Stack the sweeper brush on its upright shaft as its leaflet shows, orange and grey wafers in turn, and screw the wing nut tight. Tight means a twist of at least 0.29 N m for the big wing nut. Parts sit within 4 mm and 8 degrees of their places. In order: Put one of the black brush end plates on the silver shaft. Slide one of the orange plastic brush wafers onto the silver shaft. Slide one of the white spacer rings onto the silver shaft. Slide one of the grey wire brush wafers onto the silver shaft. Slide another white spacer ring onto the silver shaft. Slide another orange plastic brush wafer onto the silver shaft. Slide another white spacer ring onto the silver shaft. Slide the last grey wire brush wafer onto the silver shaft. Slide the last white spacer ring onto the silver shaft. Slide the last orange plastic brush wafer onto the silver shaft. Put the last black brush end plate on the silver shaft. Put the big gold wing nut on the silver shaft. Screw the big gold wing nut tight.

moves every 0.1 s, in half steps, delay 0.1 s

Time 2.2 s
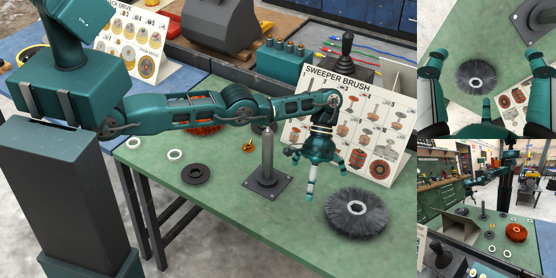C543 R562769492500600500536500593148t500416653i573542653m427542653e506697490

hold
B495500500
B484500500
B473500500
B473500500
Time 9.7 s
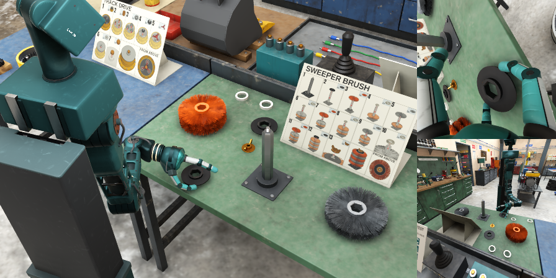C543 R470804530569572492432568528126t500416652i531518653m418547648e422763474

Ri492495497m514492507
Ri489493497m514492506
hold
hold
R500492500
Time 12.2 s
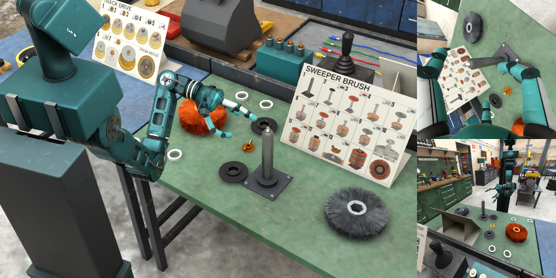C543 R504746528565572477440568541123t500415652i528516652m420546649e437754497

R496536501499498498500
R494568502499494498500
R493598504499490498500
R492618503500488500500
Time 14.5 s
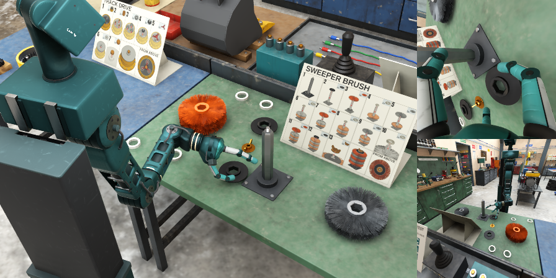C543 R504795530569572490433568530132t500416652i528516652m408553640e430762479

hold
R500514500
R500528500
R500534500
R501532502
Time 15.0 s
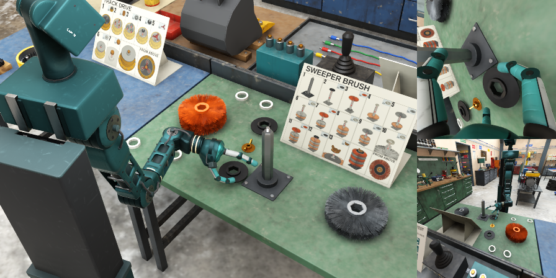C543 R504799530569572490433568530132t500416652i528516652m408553640e430762479

R498526501
R498516501
R500508500
hold
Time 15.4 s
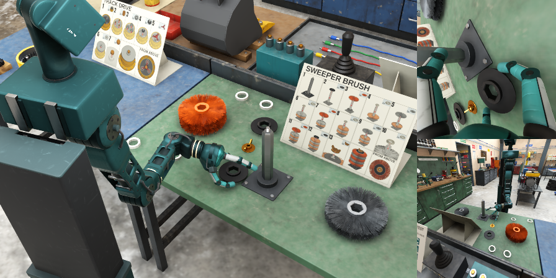C543 R503804530569572490433568530132t500416652i528516652m408553640e430762480

hold
hold
R499500498m512493508
Rm512493508
Rm510494507
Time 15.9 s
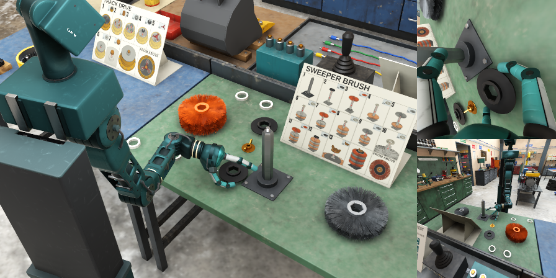C543 R504804530569572490433568530128t500416652i528516652m413550643e431762480

Rm508496506
Rm508495506
Ri498499501
Ri497498501
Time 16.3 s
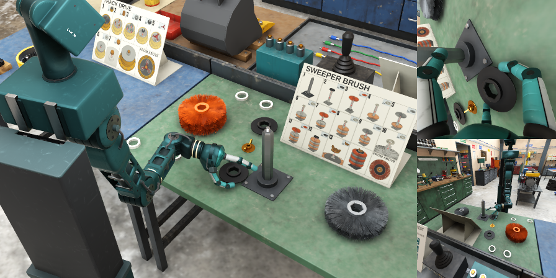C543 R503804530569572490433568530126t500416652i530517653m418548648e430762480

Ri495497500
Ri493496499
hold
hold
R500490500
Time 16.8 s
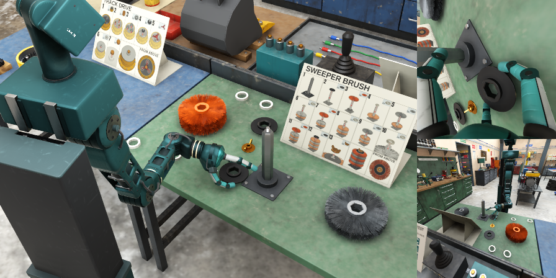C543 R503804530569572490433568530126t500416652i529517654m417548648e430762480

R500476500
R496452501501508497500
R492428501501518497500
R492400503499524498500
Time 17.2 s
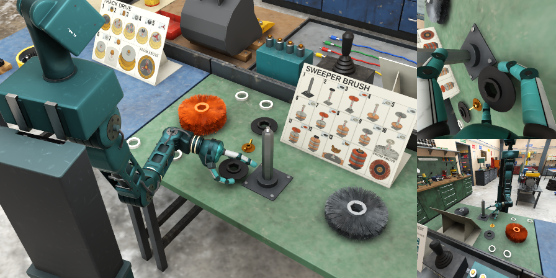C543 R503796530569572488435568533126t500416652i529517654m417548648e430762480

R496380506498528501500
R503372509498528501500
R510370511500524500500
R515370508500520500500
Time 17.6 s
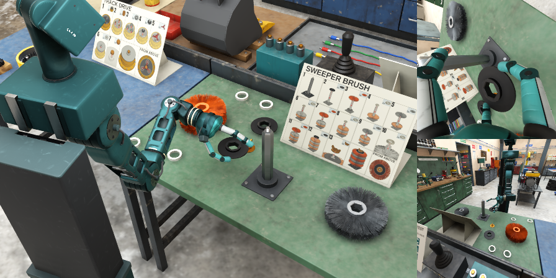C543 R502771531565572474442568544126t500416652i529517654m417548648e433757491

R518372504500518500500
R528376497500518500500
R539382489500518500500
R554388478500518500500
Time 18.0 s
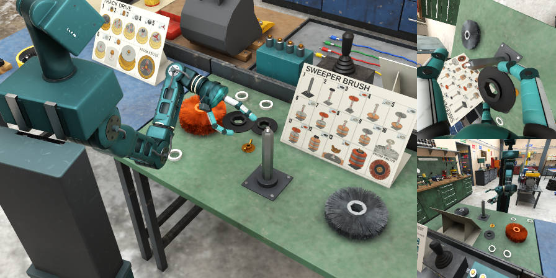C543 R507744531561572466448568552126t500416652i529517654m417548648e441748505

R563394468500518500500
R568400462499516498500
R565410461499514498500
R549432469499510498500
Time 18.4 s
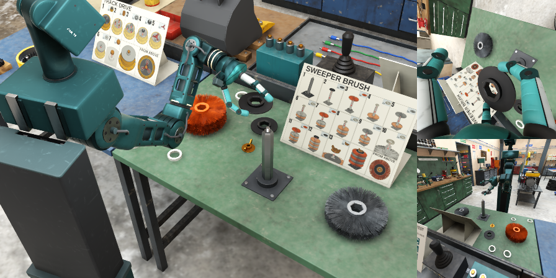C543 R520722524556572459455568558126t500416652i529517654m417548648e453736513

R531456479499506498500
R514478491
hold
R500500500
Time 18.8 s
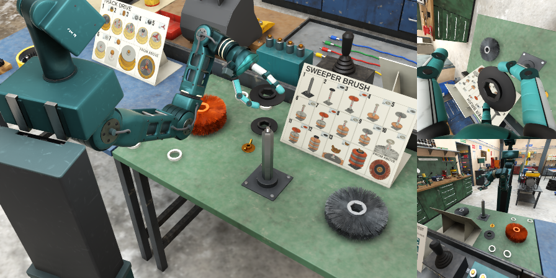C543 R526713520554572456458568560126t500416652i529517654m417548648e461729515

hold
hold
R500508500e500506500
R498522501e501522502
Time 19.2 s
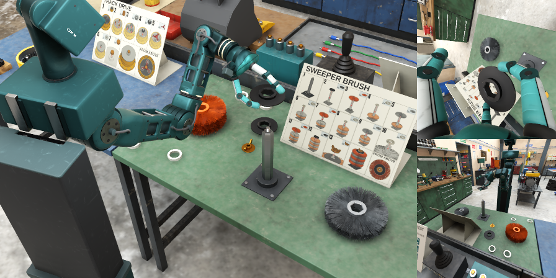C543 R526714520554572456458568560126t500416652i529517654m417548648e461729515

R498538501e501538502
R500548500e500546500
R500554500e499548496
R500548500e499544498
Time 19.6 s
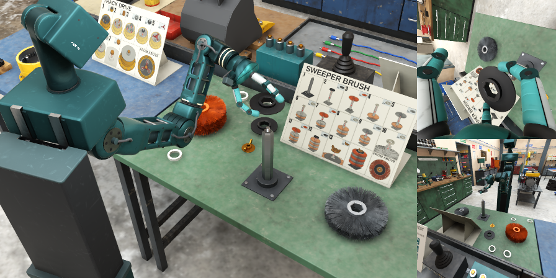C543 R526723520554572456458568560126t500416652i529517654m417548648e461737515

R500542500e500540500
R500538500e503536501
R500538500e503536501
R500538500e503536501
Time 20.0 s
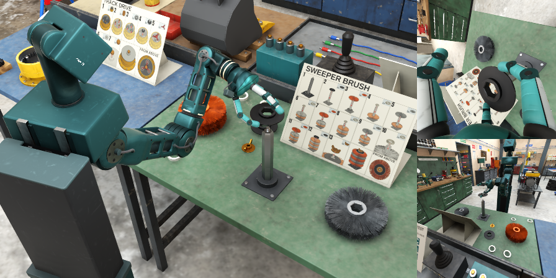C543 R526732520554572456458568560126t500416652i529517654m417548648e460746515

R500536500e503536501
R500528500e504532505
R500514500e504520507
hold
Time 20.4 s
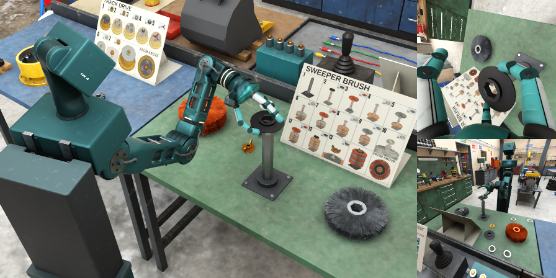C543 R526739520554572456458568560126t500416652i529517654m417548648e461754515

hold
R497500499
hold
R500502500
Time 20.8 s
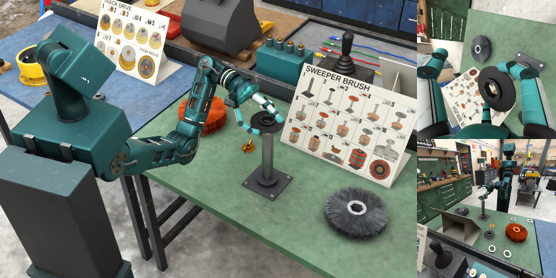C543 R526739520555572456458568560126t500416652i529517654m417548648e461755515

R500514500499502498500
R501532497499504496500
R499538498499504496500
R500532500499502496500
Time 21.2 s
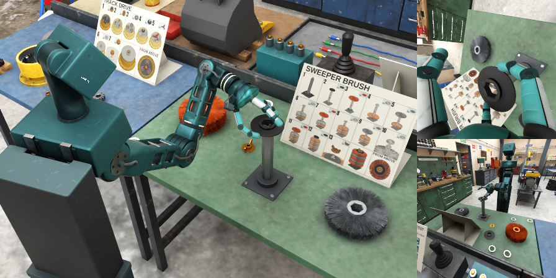C543 R526743519555570455460569560126t500416652i529517654m417548648e460757514

R500528500
R500528500
R500538500
R500552500
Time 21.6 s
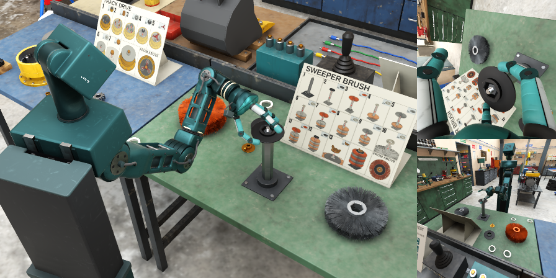C543 R526750520556569454461570560126t500416652i529517654m417548648e458760512

R499566498
R499574498
R500578500
R500578500
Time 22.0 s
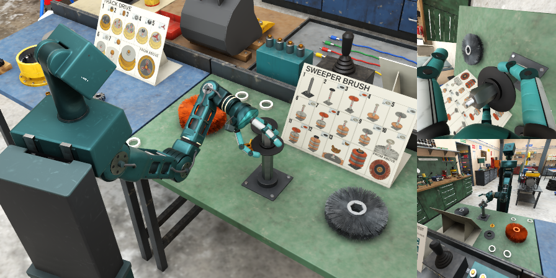C543 R526764519556569454461570560125t500416652i529517654m417548648e456766508

R500578500
R498578501
R498578501
R500576500
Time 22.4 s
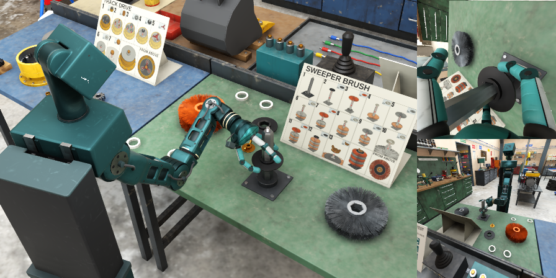C543 R526781520556569454461570560125t500416652i529517654m417548648e453770504

R499568498
R499556498
R500540500
R500526500
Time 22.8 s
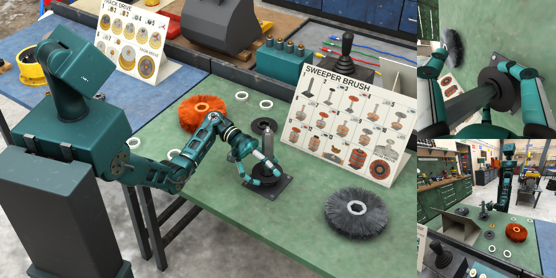C543 R526795519556569454461570560125t500416652i529517654m417548648e451772501

R500512500
hold
hold
Ri503502500m490506493
Ri504502500m484509487
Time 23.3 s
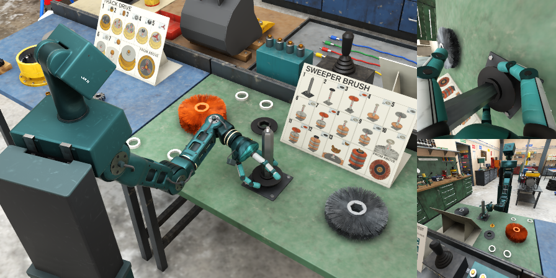C543 R526797519556570454461570560125t500416652i529517654m417548648e451773501

Ri505503500m483510486
Ri502501499m492505492
Rm502499501
Rm505497504
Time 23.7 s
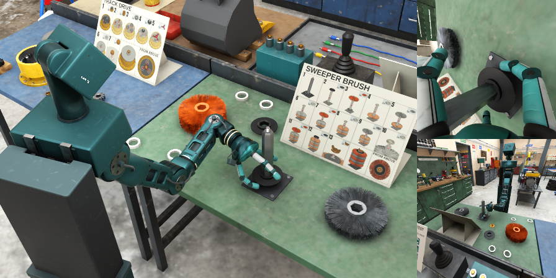C543 R526797519556570454461570560141t500416652i533519654m401557635e451773501

Rm505497504
hold
hold
R480488509
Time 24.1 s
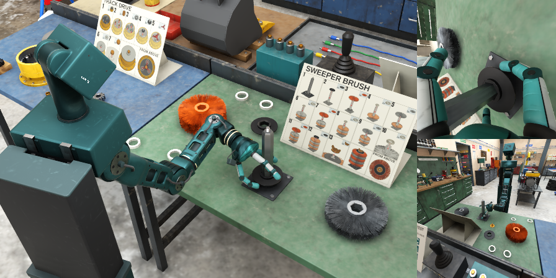C543 R526797519556570454461570560136t500415652i532519653m407554640e451773501

R460472520
R439458531498498501500
R426450542498496501500
R425456559499488504500
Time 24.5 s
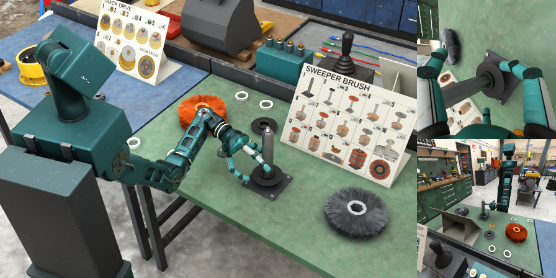C543 R517790525556569455460570559136t500416652i532519653m407553640e448773503

R431466576503478508500
R438476597503464509500
R445478613501452510500
R455480623500440506500
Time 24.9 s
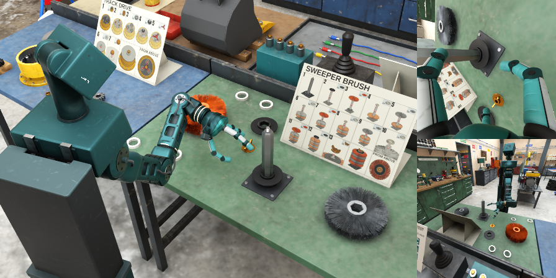C543 R503783543560573468445567550136t500416652i532519653m407553640e440771509

R463484627502434506500
R466486630501430504500
R468488629500426500500
R467492627501426497500
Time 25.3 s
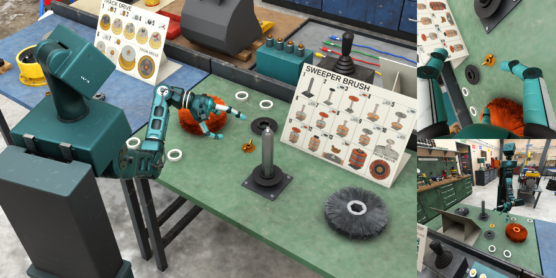C543 R494780571566575499426565518136t500416652i532519653m407553640e433769513

R464494624503424497500
R463496620504426494500
R465496609506430492500
R472498586506446494500
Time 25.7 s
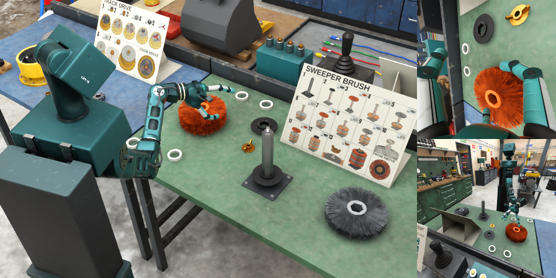C543 R486778599560573533430568478136t500416652i532519653m407553640e431769513

R483498554505464496500
R492500526504480499500
R498500507
hold
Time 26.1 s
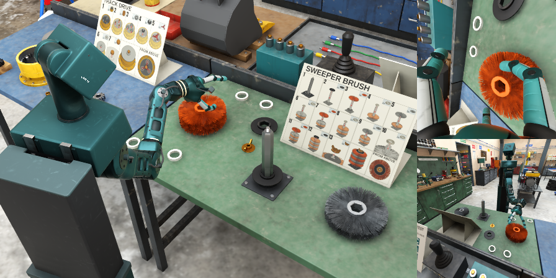C543 R483778609552571548438570464136t500416652i532519653m407553640e431769513

R502500499
hold
hold
hold
R503500501
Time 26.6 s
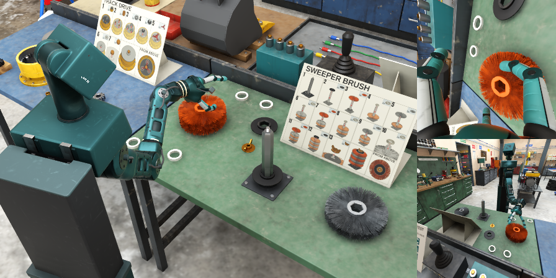C543 R483778609552570548438570465136t500416652i532519653m407553640e431769513

hold
hold
hold
Ri518510500m511494508
Ri520512501m518489511
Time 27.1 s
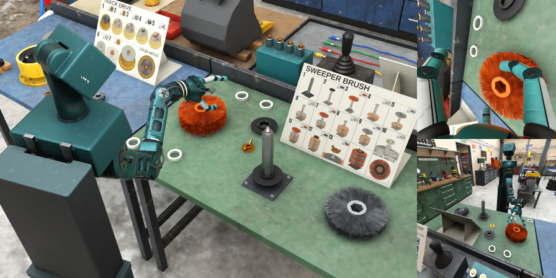C543 R483778609552570548438570465136t500416652i532519653m407553640e432769513

Ri520512500m517490510
Ri515509499m513493506
Ri512507499m510494503
Ri509505500m508495502
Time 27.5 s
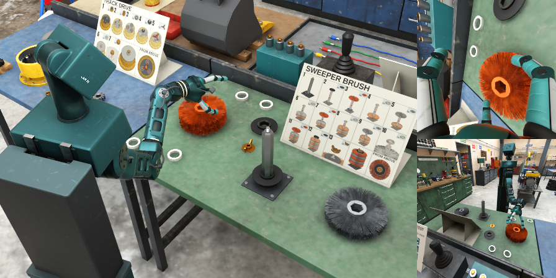C543 R483778609552570548438570465139t500416652i554531654m425543651e432769513

Ri507504500m507496501
Ri506504500m506497500
Ri506504500
Ri506504499m502499500
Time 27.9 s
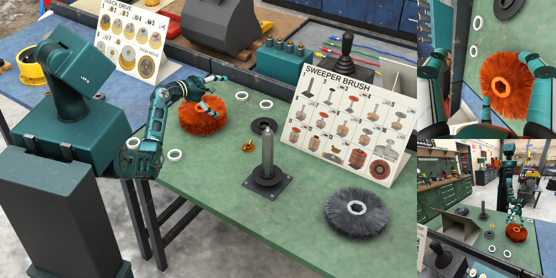C543 R483778609552570548438570465140t500415652i565537653m435538652e432769513

Ri505503499
hold
Ri501501500
hold
hold
R497500499
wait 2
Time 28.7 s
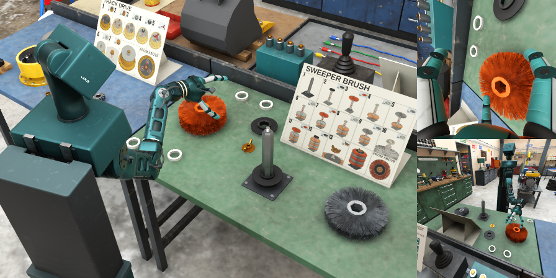C543 R483778609552570548438570465143t500415652i571541653m437537652e432769513

hold
R501520502
R499538503502500499500
R498540501
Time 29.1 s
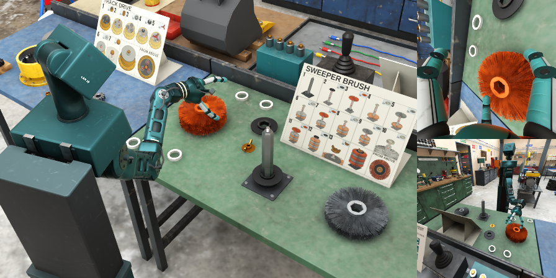C543 R483781609552570548438570465143t500415652i571541653m437537652e431770513

R498528501
R500516500
hold
hold
